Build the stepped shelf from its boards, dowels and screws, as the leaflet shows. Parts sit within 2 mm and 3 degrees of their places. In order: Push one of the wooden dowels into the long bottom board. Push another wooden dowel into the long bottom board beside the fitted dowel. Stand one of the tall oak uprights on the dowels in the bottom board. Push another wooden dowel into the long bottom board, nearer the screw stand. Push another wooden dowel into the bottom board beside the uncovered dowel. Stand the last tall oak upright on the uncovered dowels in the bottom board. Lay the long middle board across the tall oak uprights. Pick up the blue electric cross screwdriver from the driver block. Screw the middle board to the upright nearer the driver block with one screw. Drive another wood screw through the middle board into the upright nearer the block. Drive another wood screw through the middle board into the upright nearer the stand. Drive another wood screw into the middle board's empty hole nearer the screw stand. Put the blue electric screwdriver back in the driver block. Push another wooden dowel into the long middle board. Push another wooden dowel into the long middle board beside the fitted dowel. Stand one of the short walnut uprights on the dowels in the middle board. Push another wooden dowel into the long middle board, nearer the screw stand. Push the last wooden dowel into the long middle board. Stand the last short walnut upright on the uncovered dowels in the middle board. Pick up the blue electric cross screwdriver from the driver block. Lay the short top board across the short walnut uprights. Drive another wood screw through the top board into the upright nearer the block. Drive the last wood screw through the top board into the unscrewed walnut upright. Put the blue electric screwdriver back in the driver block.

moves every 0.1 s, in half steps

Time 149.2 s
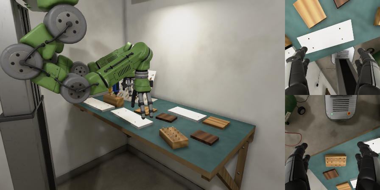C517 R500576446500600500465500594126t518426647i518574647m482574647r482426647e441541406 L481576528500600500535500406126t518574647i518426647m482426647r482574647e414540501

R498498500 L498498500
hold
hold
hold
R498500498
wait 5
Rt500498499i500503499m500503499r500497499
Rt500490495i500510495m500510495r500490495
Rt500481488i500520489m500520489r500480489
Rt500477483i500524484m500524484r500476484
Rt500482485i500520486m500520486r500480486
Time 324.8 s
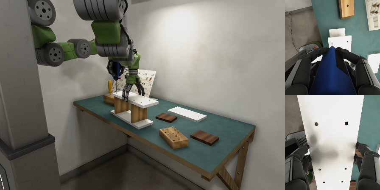C517 R487588532500600501577499564113t519435647i518564647m482564647r482435647e480511457 L457553552500600500585500553018t520516645i518482645m482483645r482517645e421510489

hold
L498536500
hold
hold
hold
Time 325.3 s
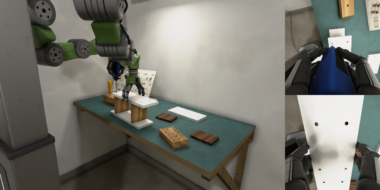C517 R487588532500600501577499564113t519435647i518564647m482564647r482435647e480511457 L457554553500600500584500554018t520516645i518482645m482483645r482517645e421511489

hold
L498534498
hold
L498534500
L498536500
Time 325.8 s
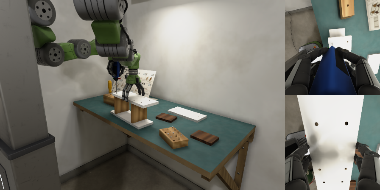C517 R487588532500600501577499564113t519435647i518564647m482564647r482435647e480511457 L457554552500600500584500554018t520516645i518482645m482483645r482517645e421511489

hold
L498536500
L498538500
hold
hold
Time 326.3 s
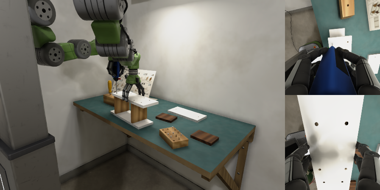C517 R487588532500600501577499564113t519435647i518564647m482564647r482435647e480511457 L457555552500600500584500554018t520516645i518482645m482483645r482517645e421511489

hold
L496538499
hold
hold
L498538500
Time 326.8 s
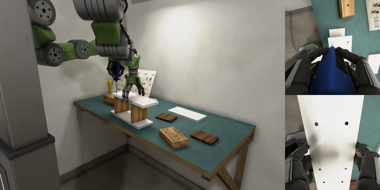C517 R487588532500600501577499564113t519435647i518564647m482564647r482435647e480511457 L457555552501600500584500554018t520516645i518482645m482483645r482517645e420511489

hold
hold
L498538500
hold
L498538498
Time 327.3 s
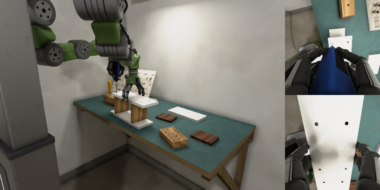C517 R487588532500600501577499564113t519435647i518564647m482564647r482435647e480511457 L457555552501600500584500554018t520515645i518482645m482483645r482517645e421511489

hold
L496538499
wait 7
L498538500
R498518498
hold
hold
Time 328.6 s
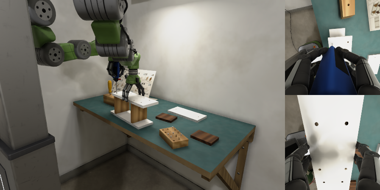C517 R487588532500600501577499564113t519435647i518564647m482564647r482435647e480511457 L458555552501600499584500555018t521515644i518481645m482483645r482517645e421512489

hold
hold
R499518496498500500500
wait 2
R499518496500502500500
hold
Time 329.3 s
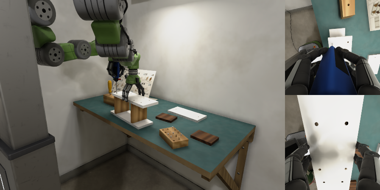C517 R487588532501600501578499563113t519435647i518564648m482564647r482435647e480512456 L458555552501600499584500554018t521515644i518481645m482483645r482517645e421512489

hold
R499518496498500500500
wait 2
R498516498 L496532499
R498514498 L498524500
R498510498 L498516498
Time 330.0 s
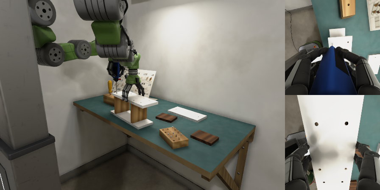C517 R487588532500600501578499563113t519435647i518564648m482564647r482435647e480512456 L458555552500600499584500554018t521515644i518481645m482483645r482517645e421511489

R498508498t500531502i500450498m500443495r500556497 L500506498
R498506498t500511502i500483503m500480503r500519503 L501500496
R498502498t500499500i500501500m500501500r500500501 L501494496
Rt500499500i500501500m500501500r500499500
Rt500499500i500502500m500502500r500499500
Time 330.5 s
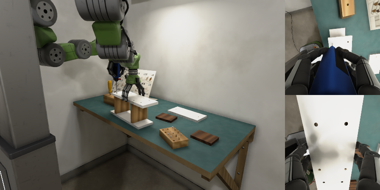C517 R487588532501600500578499563118t519432647i518566647m482566647r482432647e480512455 L458555553500600499585501552018t521515644i518482645m482483645r482517645e421511488

Rt500499501i500502501m500502501r500499501
Rt500495500i500506500m500506500r500496500
Rt500490498i500511497m500511498r500489497
Rt500491496i500510496m500510496 L501494494
R501492494t500495497m500506497r500494497 L501490494
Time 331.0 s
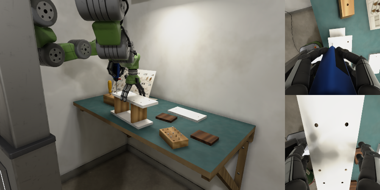C517 R487588532500600500578499563126t519422645i518577645m482577645r482422645e480512455 L458555553500600499585501552018t521515644i518482645m482483645r482517645e420511488

R501484494 L503484496
R501472494 L514478501
R504464491m500501500 L531476506
R516462481 L560480515
R532466467 L585484522
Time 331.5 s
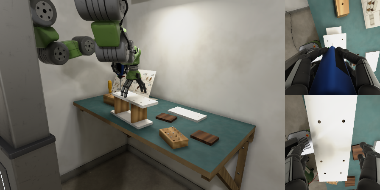C517 R489580530501600501578499563126t519421644i518579644m482579644r482421644e480512453 L467550555500600498585501552018t521515644i518482645m482483645r482517645e425507491

R555476447 L607488526
R574484428 L618494524
R589490415 L620500512502502498500
R594490410e536530437 L613504494502502498500
R594492408e535528441 L603512468
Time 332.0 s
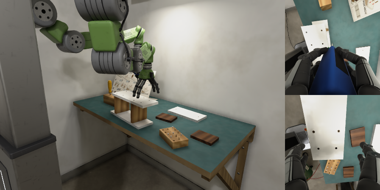C517 R510576511500600502578499563126t519421644i518579644m482579644r482421644e487519437 L496551559498600497586503551018t521515644i518482645m482483645r482517645e444497502

R594492410e534524447 L594520444e535496496
R594492410e531516451 L586528422e547510464
R594494410e521504475 L580532409e543524455
R592500411 L573532400502502498500e538530450
R593506413 L568530397
